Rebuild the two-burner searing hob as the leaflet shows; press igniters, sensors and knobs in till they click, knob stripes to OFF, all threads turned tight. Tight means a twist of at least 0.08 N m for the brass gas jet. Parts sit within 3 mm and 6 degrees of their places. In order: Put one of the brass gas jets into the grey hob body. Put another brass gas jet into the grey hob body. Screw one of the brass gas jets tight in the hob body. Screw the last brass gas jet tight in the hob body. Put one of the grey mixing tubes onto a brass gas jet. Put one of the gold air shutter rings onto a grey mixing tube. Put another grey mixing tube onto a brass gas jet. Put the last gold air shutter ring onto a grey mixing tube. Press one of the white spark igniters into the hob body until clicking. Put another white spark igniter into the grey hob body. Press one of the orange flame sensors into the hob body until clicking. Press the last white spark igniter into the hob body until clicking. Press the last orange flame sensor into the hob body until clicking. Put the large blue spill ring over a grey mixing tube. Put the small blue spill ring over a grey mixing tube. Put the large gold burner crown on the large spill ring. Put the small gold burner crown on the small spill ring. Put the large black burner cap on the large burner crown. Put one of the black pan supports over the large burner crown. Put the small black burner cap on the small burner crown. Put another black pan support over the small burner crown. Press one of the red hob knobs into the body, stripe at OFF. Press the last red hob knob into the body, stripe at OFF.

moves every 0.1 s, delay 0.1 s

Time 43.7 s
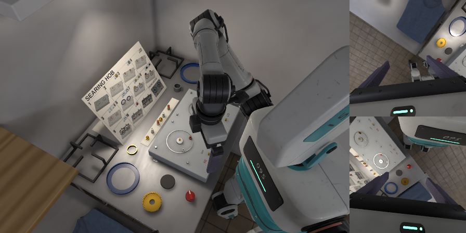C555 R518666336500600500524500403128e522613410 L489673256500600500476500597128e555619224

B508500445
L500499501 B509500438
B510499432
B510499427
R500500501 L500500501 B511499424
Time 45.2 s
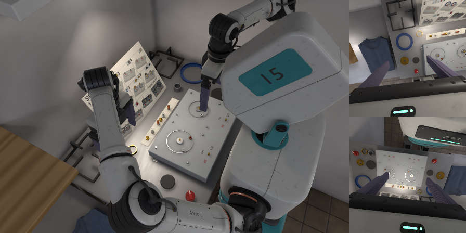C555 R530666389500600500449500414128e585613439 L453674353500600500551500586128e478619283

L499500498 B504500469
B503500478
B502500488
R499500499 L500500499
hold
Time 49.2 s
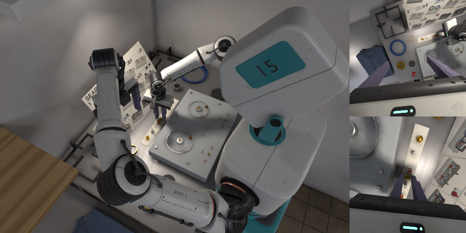C555 R479756427500600500406500535027e546656439 L454674367500600500560500580128e472619295

R500506500
hold
hold
R501500500500500500473
hold
hold
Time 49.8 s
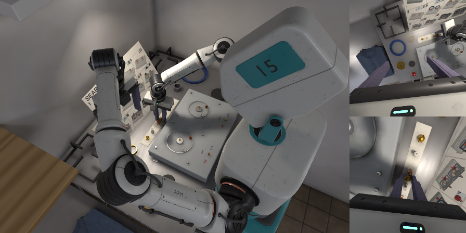C555 R479758427500600500406500535027e546658439 L454674367500600500560500580128e472619295

hold
hold
hold
R500498500 L500502501500499500460
R500488500 L501512505500493500460
R500476499 L503523510500486500460
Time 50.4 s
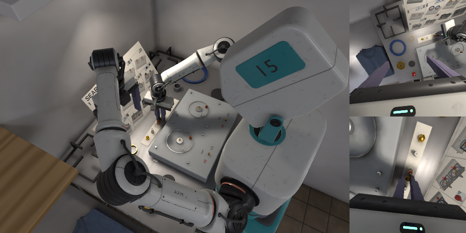C555 R479758427500600500406500535016e546658439 L454674367500600500560500580128e472619295

R500468499 L504531514500483500500
R503467499 L504536515500483500460e497504511
R511472499500501500500 L504537516500483500460e498504513
R519479498 L505537516501482500460e497506515
R529485496500501500500 L504537517501482500476e497508515
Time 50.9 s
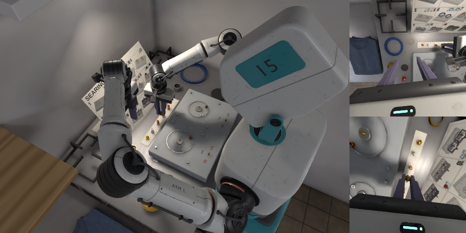C555 R481743426500600500406500535016e550649441 L456691374500600499533501594050e470621301

R537488494500502499500 L504538517500483500500e498509518
R545491494 L504537516500483500500e496512518
R550494494499501499500 L504537516501483500500e492517516
R550495492499502499500 L505537516501483500500e493518517
R547497493e535495515 L505537517501483500500
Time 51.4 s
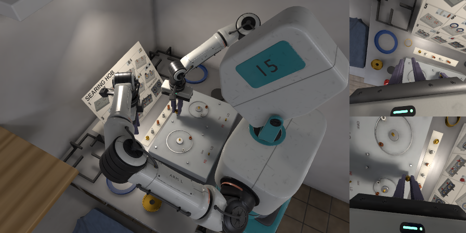C555 R502736423499600500407499537016e567638448 L459711383500600499500501600026e468628310

R536503495500501499500e525504513 L504537517501483501500
R523508497500501499500 L504537517500483501500e495523519
R511507498 L504537516500483500500e495525519
L503538516501482500500e499522520
L504537516501482500500e499525519
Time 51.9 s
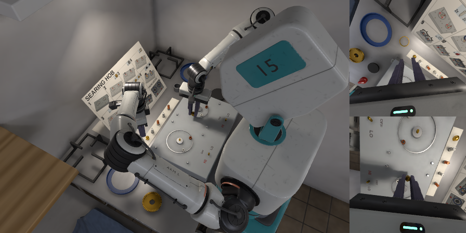C555 R518738421500600500408500539016e578637453 L461732392500600499468501595026e466639322

L505537516501483500500e499527518
L504534515501483500500
L503528513501484501500
L502516507500490501500
L500505502
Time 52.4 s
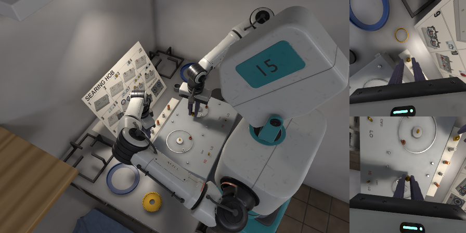C555 R519738421500600500408500539016e578637453 L463750400500600500439500579026e467651332

hold
hold
hold
hold
L500509499e497508498
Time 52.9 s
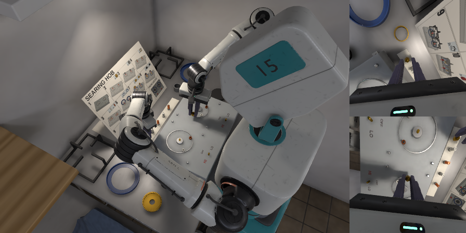C555 R519738421500600500408500539016e578637453 L463752400500600500437500578026e468652333

L500518498e494517496
L499518499
L499512500501499500500
hold
hold
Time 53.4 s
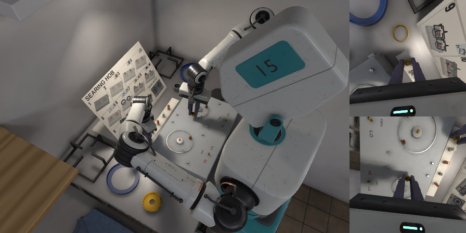C555 R519738421500600500408500539016e578637453 L463758400500600500436500577026e466658332

hold
L500502500500500500474
hold
hold
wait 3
L500493500
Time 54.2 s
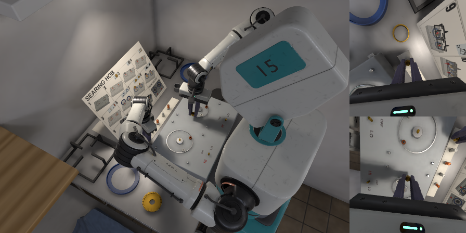C555 R519738421500600500408500539016e578637453 L463758400500600500436500577016e466658332

L500478500500501500500
L500463501
L501457501
L501466501
L500484501
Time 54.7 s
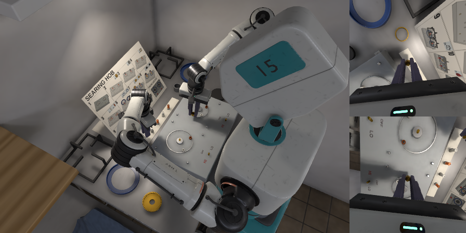C555 R519738421500600500408500539016e578637453 L463743400500600501437499578016e466649329

hold
hold
hold
B496500500
B484500500
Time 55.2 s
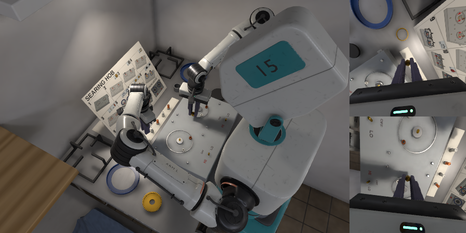C555 R519738421500600500408500539016e578637453 L463741400500600500437500578016e466649329

B471500500
B467500500
L502498499 B476500501
hold
L497502502499500499500
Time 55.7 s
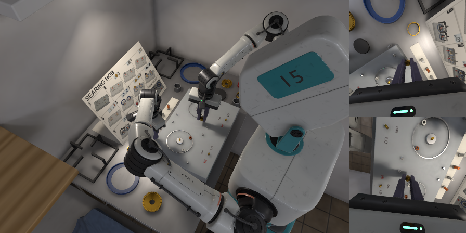C555 R529737413500600501408499539016e588637446 L474740393499600501437499578016e476649322

hold
L501500500
hold
hold
hold
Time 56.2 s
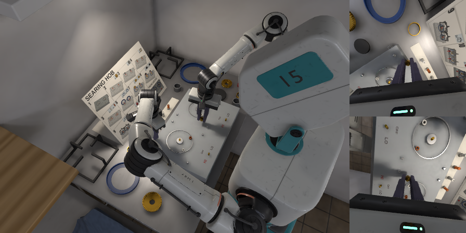C555 R528738413500600500408500539016e588637446 L473741393500600500437500578016e476649322

R499499507500492500500 L510498498500493500500
R499498513500484500500 L521496497500486500500
R499498516500482500500 L527494497500484500500
R499499517500482500500 L530494496500484500500
R498499517500481500500 L530494495500484500500
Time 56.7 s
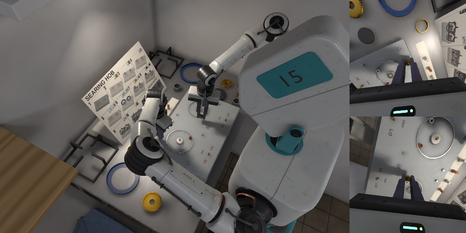C555 R528737418500600500402500521016e590639447 L481739392500600500425500566016e478645322

R498498517500481500500 L530494495500484499500
R499498517501482500500 L530494496500484499500
R499499516501482500500e506502503 L529496496499485499500
R499499516500481500500e505502502 L525500496499486500500
R498499516500481500500 L519504497500485500500
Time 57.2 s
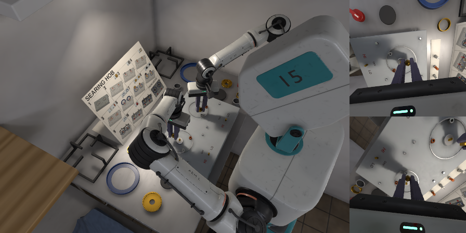C555 R527737427500600500401500486016e594642450 L497736389500600500409500541016e482637323

R498502515500483500500 L511504498500471499500e510490505
R499504513500486500500 L504501500500455499500
R500503508501492500500 L500500501500447500500
R500501503501497500500 L500500500500446501500
L499500499500447501500
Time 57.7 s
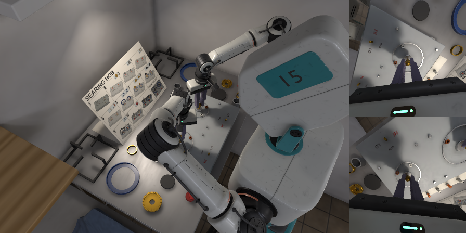C555 R527738434500600500408500460016e595645451 L502738389501600500402501478016e488632326

L500499500500447500500e508492502
L500499501500446500500e501499500
L500500500500446500500e502499501
L500501500500446500500e503498501
L500500500500447500500e501499500
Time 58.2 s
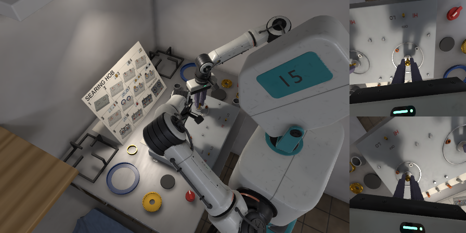C555 R526738434500600501409500459016e595645451 L502738389500600500467500406016e491628327

L500500500500447500500e499501500
L500500500500450500500e501499500
L500500500500468500500
hold
hold
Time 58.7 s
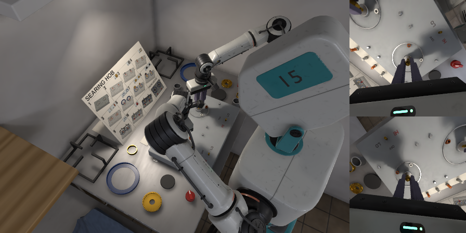C555 R526738434500600501409500459016e595645451 L502738389500600500551500414016e492628327

L499500500500500500500
R500501499499500500500
R500504499 L501504500
R500507500 L502508501
R499508500 L502509500
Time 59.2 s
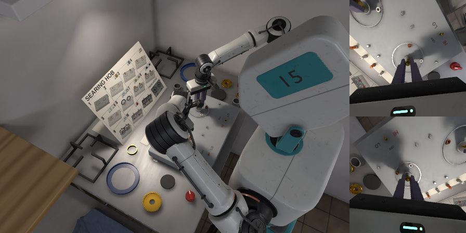C555 R527739434500600500409500459016e595645451 L502739389500600500552500415016e493628328

R499507500 L500507500500499500500
R500507500 L500507499
R500506500 L500507499
R500504500 L500505499
hold
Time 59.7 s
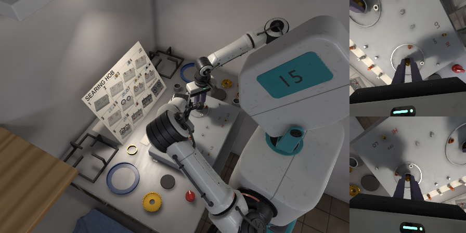C555 R526742434500600500409500459016e594647452 L503742389500600500553500415016e493630329

hold
R500503500500521500500 L500503499499522500500
R500503500500543500500e502505502 L500503499499544500500
R500503500500552500500 L500503499500552500500
R500503500500553501500 L499503499500553500500
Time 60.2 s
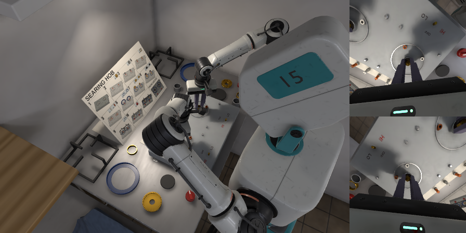C555 R526742434500600500400500499016e594648452 L503742389500600500515500401016e490632329

R500503500500553501500 L499503500500553500500
R500503500499553500500e500502501 L499503500500553500500
R500503500499552500500 L500502501500553500500
R500503500500552500500 L500502501500553500500
R499503500500553500500 L500502501500553500500
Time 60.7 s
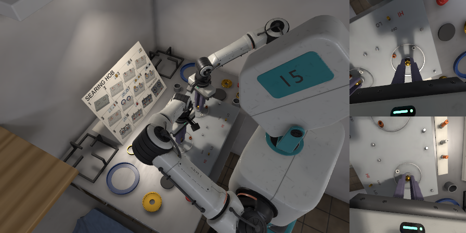C555 R527742434500600500443500582016e595648452 L503742388500600500426500433016e483639326

R499503500500553500500 L500502502500553500500
R499502500500553501500e500505501 L501502502500553500500
R499502500500553501500 L501502502500553499500
R500502500500553500500 L502502502500553499500e495511499
R499502500500553500500 L502502502500553499500
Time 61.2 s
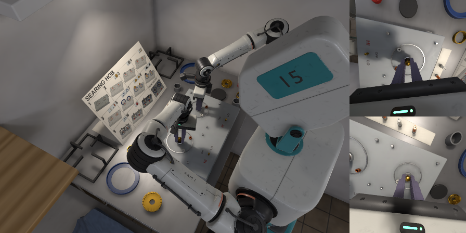C555 R527742434500600501537499593016e595648452 L502742388500600500403500524016e479645324

R499502500500553501500e501502501 L502502502500553499500
R500502500500553501500 L503502502500553499500
R500502500500552500500 L503502502500554499500
R500502500500552500500 L503502501500554499500e498508501
R500502500500553500500 L504502501500553499500
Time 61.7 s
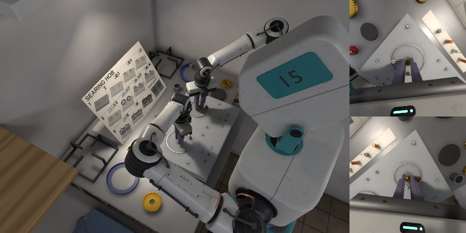C555 R526742434501600501598499521016e594647452 L502742389500600500467500594016e476650322

R500502500500553500500e501506502 L504502501500553499500
R500502500500553500500 L504502500500553499500
R500502500499549501500 L504502500499550500500
R500502500500531500500 L504502499499531499500
R500502500500512500500 L504502499500512499500
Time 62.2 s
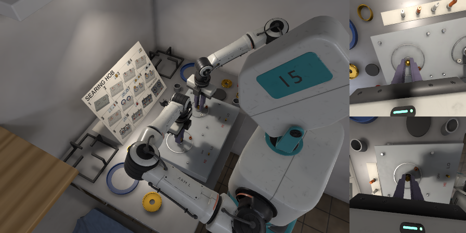C555 R526742434500600500575500434016e594647452 L502742389499600500555500583016e475654322

hold
hold
R500502500500500500511 L504502499499500499511
hold
hold
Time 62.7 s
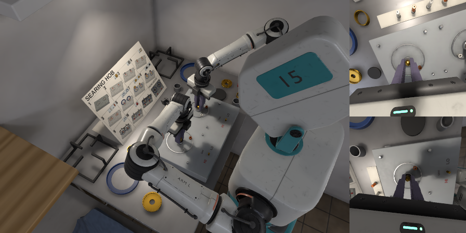C555 R526742434500600500572500431016e594647452 L502742389500600500559500581018e475655322

hold
L499500500
hold
R500500500500496500500 L500500500500496500500
R500500500500477500500 L500500500500477500500e502494501
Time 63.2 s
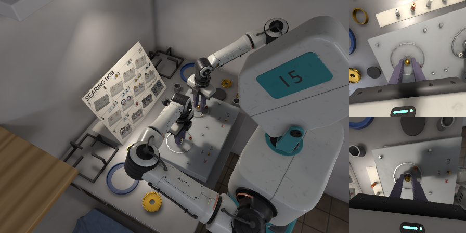C555 R526742434500600500573500431027e594647452 L503743389500600500558500581027e475655322

R500500500500456500500 L500500500500456500500
R501500500500446500500 L500500500500446500500
R500500501500444500500 L500500500500445500500
R500500500500444500500e500503501 L500499501500445500500
R500500500500445500500 L500500500500444500500
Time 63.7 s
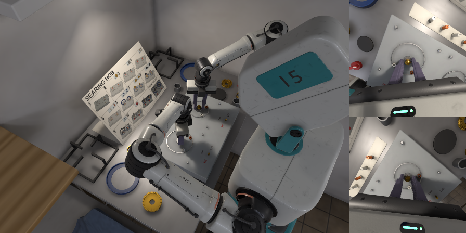C555 R526742434501600500599499510027e595650453 L503743389500600500477500597027e476652323

R500500500500445500500 L500500500500444500500e505489502
R500501500500444500500 L500500500500445500500
R500500500500444501500 L500500500500445500500
R500500500500445500500e501502501 L500500500501444500500
R499500500500445500500 L500500500500444500500
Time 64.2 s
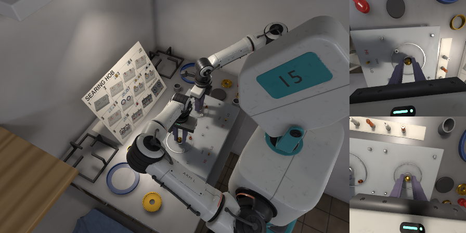C555 R527742434500600500541500591027e596653454 L503743389500600500404500529027e478647324

R499500500500444500500 L500500500500445500500
R500501501500444500500 L500500500500445500500e509487504
R501500500500445500500 L500500500500444500500
R501500500500445500500e503501501 L500500500500444500500
R500500500500444500500 L500500500500445500500
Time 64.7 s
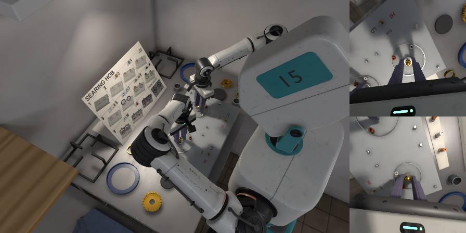C555 R527742434500600500442500581027e596655454 L503743389500600500428500431027e482641325

R499500500500444500500 L500500500500445500500
R500500500500445500500 L500500500500444500500
R500500500500445500500e500500500 L500500500499444500500
R500500500500448500500 L500500500499449500500
R500500500500467500500 L500500500500468500500
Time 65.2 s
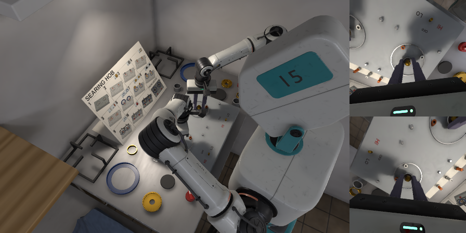C555 R526742434500600500400500491027e597656455 L503743389500600500523500403027e488634328

hold
hold
R500500499500500500473 L500500500500500500473
hold
hold
hold
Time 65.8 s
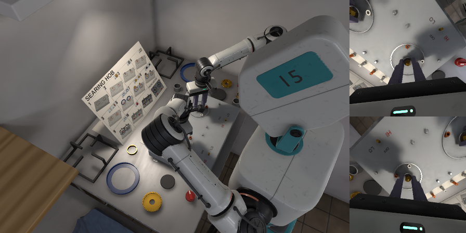C555 R526742434500600500404500472027e597657455 L503743389500600500541500409027e490632329

hold
hold
R500500500500504500500 L500500499500504500500
R500500500500523500500 L500500499500524500500
R500500500500544500500 L500500499500544500500
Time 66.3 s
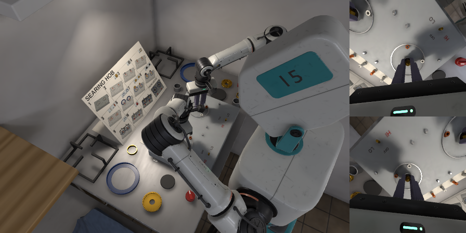C555 R526742434500600500403499474016e597657455 L503743389500600500539500408016e490632328

R500500500500554500500e499496499 L500500500500554500500
R500500500500556500500 L500500500500555500500
R500500500500556500500 L500500500500555500500e491510496
R500500500500555500500 L500500501500556500500
R500500500500555500500e499495499 L500500501500556500500
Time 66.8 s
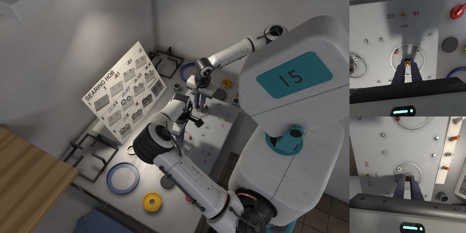C555 R526743434500600500423500563016e597655454 L503743388500600500448500415016e484638326

R500500500500556500500 L500500501500555500500
R500500500499556500500 L501500501500555500500
R500500500499555500500e500496499 L501500501500556500500
R500500500500555500500 L501500502500556499500
R500500500500556500500 L502500502500556499500
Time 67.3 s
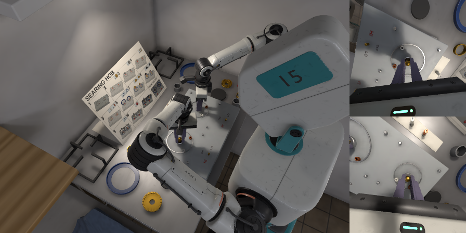C555 R526743434500600500516500599016e596653454 L502743388499600500400499503016e479645324

R500500500500556500500e499494498 L502500502501555500500e496507498
R500500500500556500500 L502500501500555499500
R500500500500556500500 L503500501500556499500
R500500500500555500500 L503499501500556499500
R500500500500555500500e498493498 L503499501500556499500e498507500
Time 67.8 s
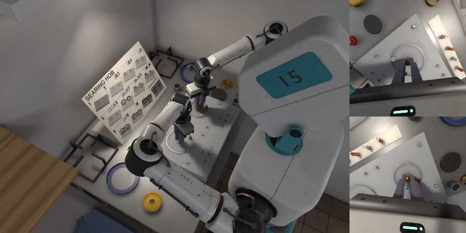C555 R526743434501600500594499535016e595651453 L502743389500600500452500588016e476651323

R500500500500556500500 L503499501500556499500
R500500500500556500500 L503499500500556499500
R500499500500552500500 L503499500500552499500
R500499500500532500500 L503499500500532500500
R500499500500511500500 L503499499500512500500
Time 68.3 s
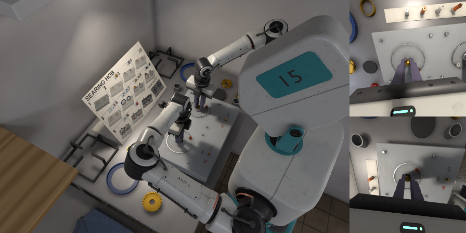C555 R526743434501600500579499438016e594648452 L502743389500600500550500586016e474655322

hold
hold
R500499500500500500511 L503499499499499499511
hold
hold
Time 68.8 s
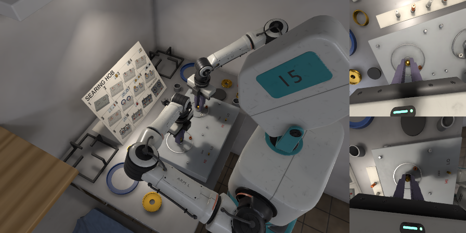C555 R526743434501600500572499431016e594648452 L502743389500600500559500581016e474656322

L503499499500500500500
hold
R500501500500500500500
R500501500500496500500 L500501500500496500500
R501501500500477500500 L500500500500476500500e502494501
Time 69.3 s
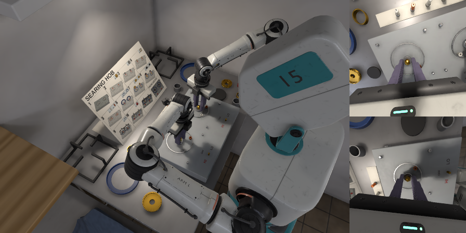C555 R526742434500600500572500431027e594648452 L503743389500600500559500581027e474655322

R501500500500456500500 L500500500500456500500
R500500500500446500500e501503501 L500500501500446500500
R500500500500445500500 L500500500500444500500
R500500500500445500500 L500500500500444500500
R500500500500444500500 L501500500500445500500e503490500
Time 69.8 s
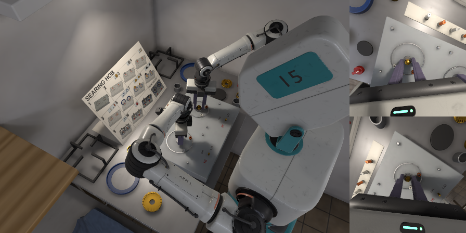C555 R526743434500600500600500499027e595650453 L503743389500600500487500599027e476652323

R499500500500444501500 L500500500500445500500
R500500500500445501500e502502501 L499499500501445500500
R501500500500445500500 L500500500501444500500
R500499500501444500500 L500500500500444500500e506489503
R500500500500444500500 L500500500500444500500
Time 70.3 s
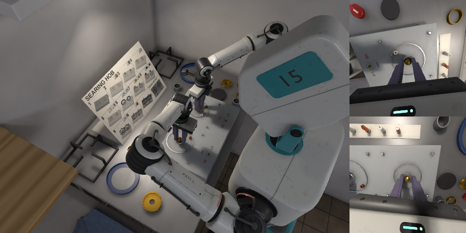C555 R526742434500600500551500586027e596652454 L503743389500600501408500538027e478647323

R499500500500444500500 L500499500500445500500
R500501500500445500500 L501500499500445500500
R500500500500445500500e501502500 L500500500500444500500e509487504
R500500500500444500500 L500500500500444500500
R500500500500444500500 L500500501500445500500
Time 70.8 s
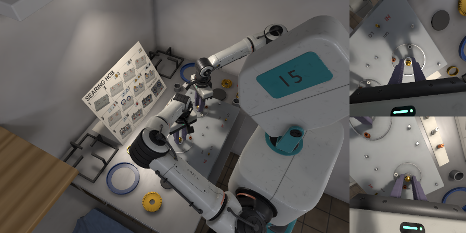C555 R526743434500600500451500587027e596655454 L503743389500600500421500439027e482641325

R500500500500445500500e501503501 L500500500500445500500
R500500500500445500500 L499500500500445500500
R500500500500444500500 L500500500500445500500
R500500500500448500500e500501500 L500500500500448500500
R500500500500468500500 L500499500500467500500
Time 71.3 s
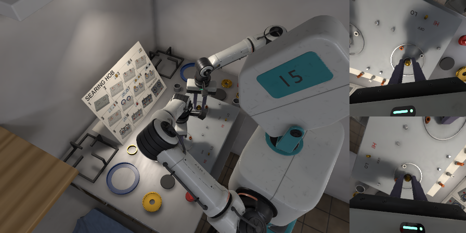C555 R526743434500600500400500500027e597657455 L503743389500600500513500401027e487635328

R500500500500489500500
hold
R500500500500500500473 L500501500500500500473
hold
hold
hold
